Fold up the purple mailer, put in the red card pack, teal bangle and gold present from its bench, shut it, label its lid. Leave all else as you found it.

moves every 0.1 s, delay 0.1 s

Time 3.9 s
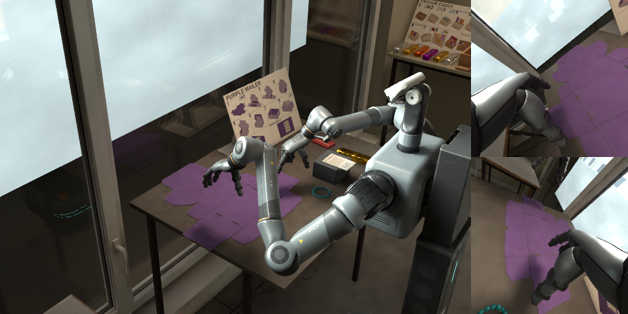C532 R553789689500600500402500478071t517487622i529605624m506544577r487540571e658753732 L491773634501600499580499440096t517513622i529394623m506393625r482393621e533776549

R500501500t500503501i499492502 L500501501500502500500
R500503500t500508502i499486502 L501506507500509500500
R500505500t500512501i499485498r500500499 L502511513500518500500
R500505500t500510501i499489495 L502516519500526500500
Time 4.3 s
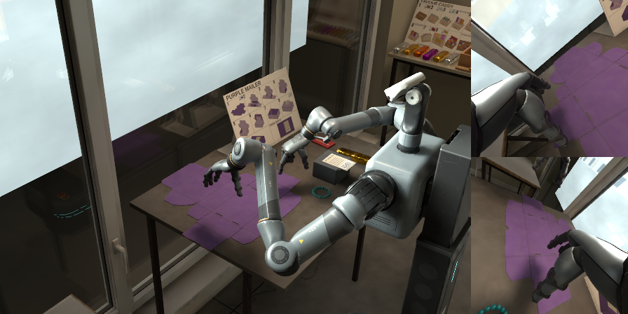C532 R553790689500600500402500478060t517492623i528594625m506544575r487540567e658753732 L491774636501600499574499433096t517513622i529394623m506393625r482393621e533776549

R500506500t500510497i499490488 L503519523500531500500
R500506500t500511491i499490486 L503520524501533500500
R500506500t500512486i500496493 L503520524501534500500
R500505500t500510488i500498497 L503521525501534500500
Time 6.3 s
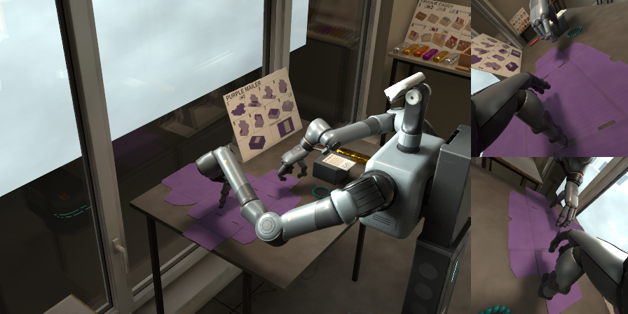C532 R553803689500600500402500478029t517515608i527577609m506544575r487540567e659759730 L495808666500600500439500420096t517513622i529394623m506393625r482393621e528774579

R500505500 L500508500
R500505500 L500509500
R500505500 L500508500
R500506500 L500505500
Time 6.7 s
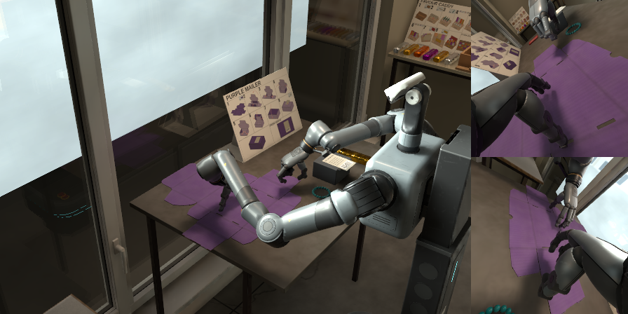C532 R553805689500600500402500478029t517515608i527577609m506544575r487540567e660760730 L495812667500600500439500420096t517513622i529394623m506393625r482393621e528775579

R500506500
R500506500
R500505500
R500505500
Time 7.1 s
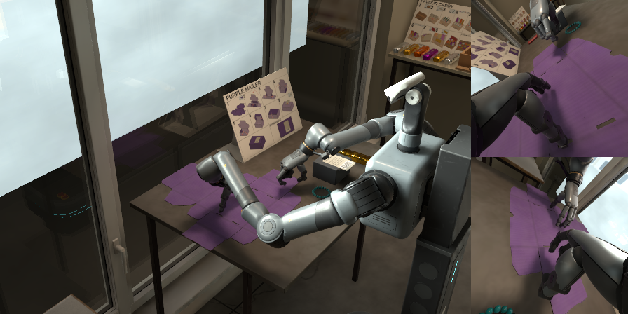C532 R553807689500600500402500478029t517515608i527577609m506544575r487540567e660761729 L495813667500600500440500420096t517513622i529394623m506393625r482393621e528775579

R500506499
R500506499
R500505500
R500505501
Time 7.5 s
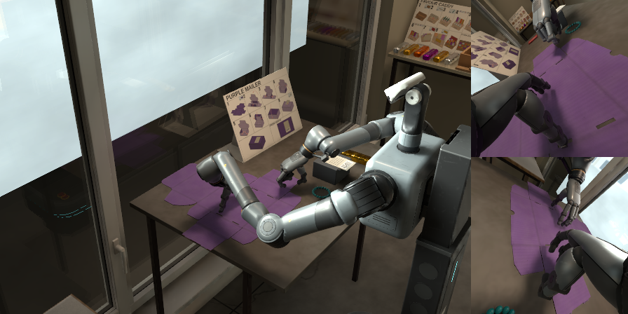C532 R553810689500600500402500478029t517515608i527577609m506544575r487540567e660763729 L495813667500600500440500420096t517513622i529394623m506393625r482393621e528775579

R500506500
R501506500
R501506500
R500506500
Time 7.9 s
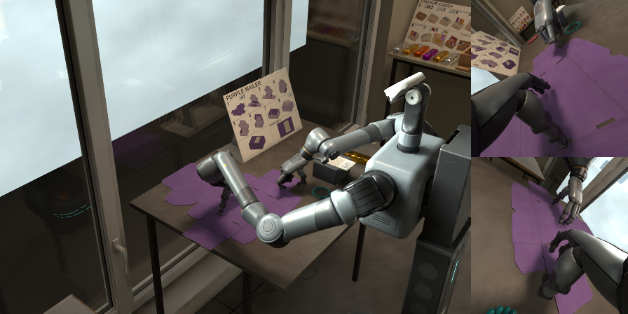C532 R553812689500600500402500478029t517515608i527577609m506544575r487540567e660764729 L495813667500600500440500420096t517513622i529394623m506393625r482393621e528775579

R500506500
R500505500
R500505500
R500505500
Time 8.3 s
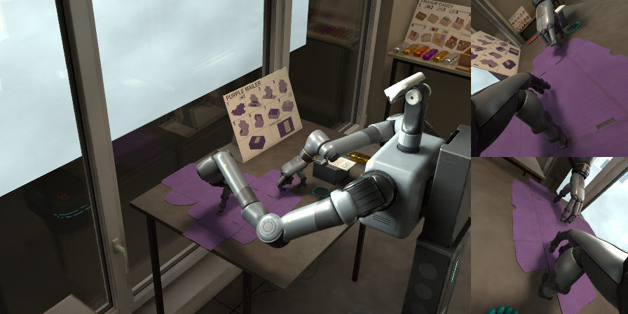C532 R553815689500600500402500478029t517515608i527577609m506544575r487540567e660765728 L495813667500600500440500420096t517513622i529394623m506393625r482393621e528775579

R500505500
R500506500
R500506500
hold
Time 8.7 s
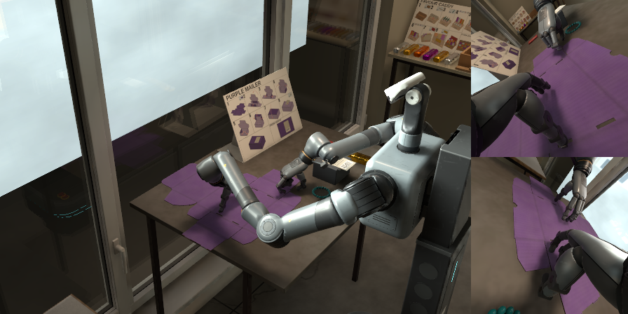C532 R553817689500600500402500478029t517515608i527577609m506544575r487540567e660766728 L495813667500600500440500420096t517513622i529394623m506393625r482393621e528775579

hold
Ri500498501
Ri499493503
Ri499490500
Ri499488495
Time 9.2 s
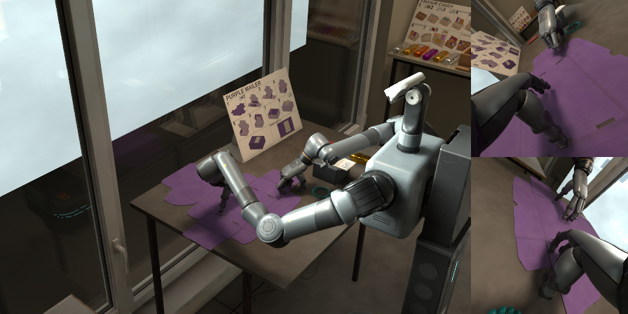C532 R553818689500600500402500478028t517515608i527575610m506544575r487540567e660767728 L495813667500600500440500420096t517513622i529394623m506393625r482393621e528775579

Ri499488494
Ri499488494
Ri499489493
Ri499490492
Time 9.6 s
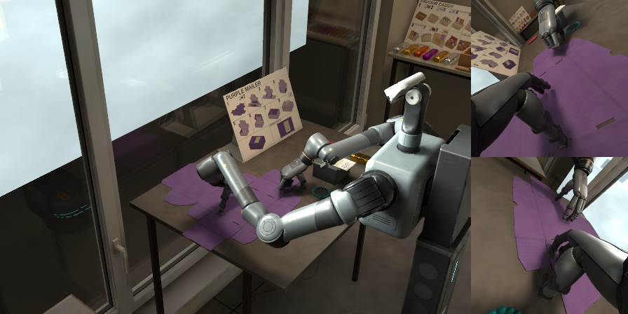C532 R553818689500600500402500478020t517515608i525560605m506544575r487540567e660767728 L495813667500600500440500420096t517513622i529394623m506393625r482393621e528775579

Ri499491492
Ri499492491
Ri500492491
Ri500493491
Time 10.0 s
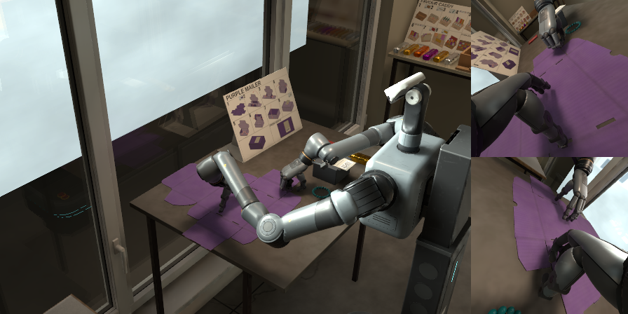C532 R553818689500600500402500478014t517515608i524547594m506544575r487540567e660767728 L495813667500600500440500420096t517513622i529394623m506393625r482393621e528775579

Ri500494490
Ri500495490
R501501498i500496490
R502503497i500497490
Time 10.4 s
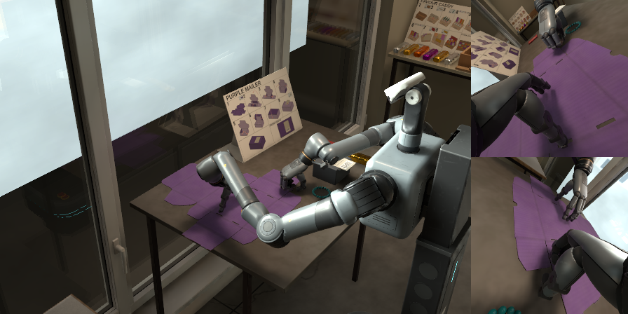C532 R553818689500600500402500478010t517515608i524539582m506544575r487540567e660767728 L495813667500600500440500420096t517513622i529394623m506393625r482393621e528775579

R502504496i500499492
R501505498i500500494
R500505500i500502495
R500505500i500502496
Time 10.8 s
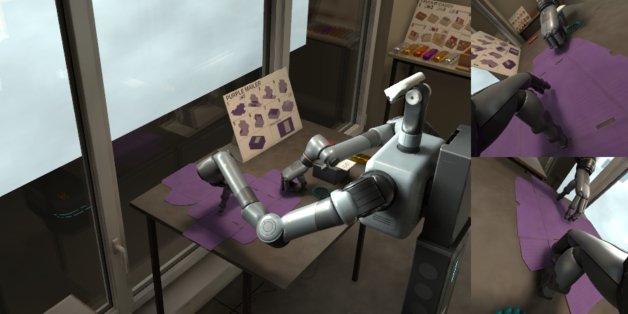C532 R553819688500600500402500478009t517515608i524537571m506544575r487540567e661768727 L495813667500600500440500420096t517513622i529394623m506393625r482393621e528775579

R500505500i500503497
R500500500i500503497
Ri500503497
hold
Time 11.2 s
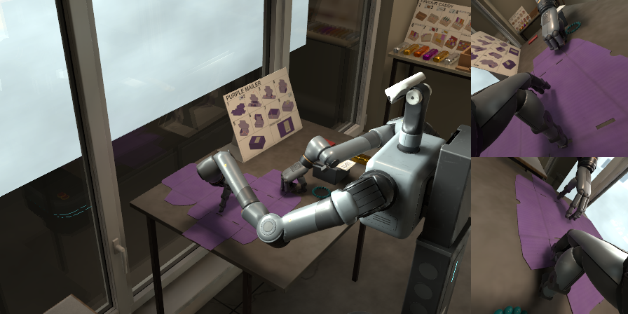C532 R553820688500600500402500478010t517515608i524540566m506544575r487540567e661768727 L495813667500600500440500420096t517513622i529394623m506393625r482393621e528775579

hold
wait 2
R500500499
L501505499
L501510499
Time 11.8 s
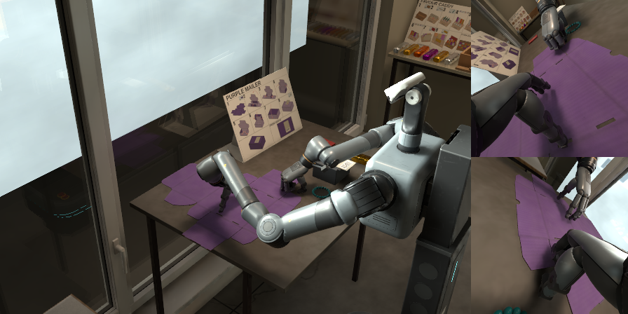C532 R553820688500600500402500478011t517515608i525542564m506544575r487540567e661768727 L495813667500600500440500420096t517513622i529394623m506393625r482393621e528775579

L501513498
L501513498
L502512498
L502514499
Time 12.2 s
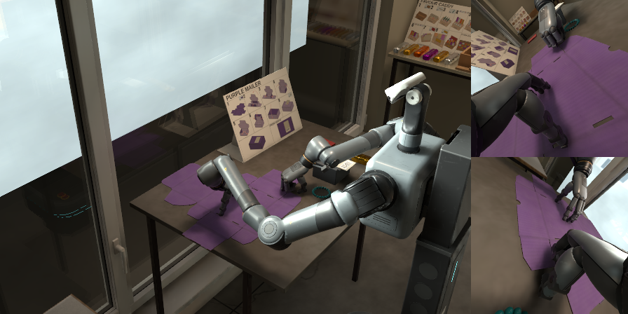C532 R553820688500600500402500478011t517515608i525542564m506544575r487540567e661768727 L495817666500600502440502420096t517513622i529394623m506392624r482393621e529777578

L501516499
L501518499
R499501501500500499500 L501519499m500500502
L501520498
